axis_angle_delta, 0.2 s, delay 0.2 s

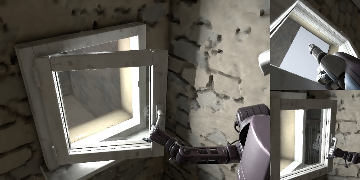R 406 -402 1195, 31 -95 1, 89 29 36, 0, tips 59 78 66, 19 33 53, 4 34 48, -10 35 53, -25 42 62. Camera 318 524 1898, 16 -87 -47, -99 -17 -2

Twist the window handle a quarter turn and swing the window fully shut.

position: 3.3 0.9 1.9; rotation: 0.27 -0.96 -0.08 17.2; thumb: -0.6 0.3 0.1; index: 0.0 0.3 -0.4; middle: 0.0 0.3 -0.2; ring: 0.0 0.0 -0.4; little: 0.0 -0.1 -0.2
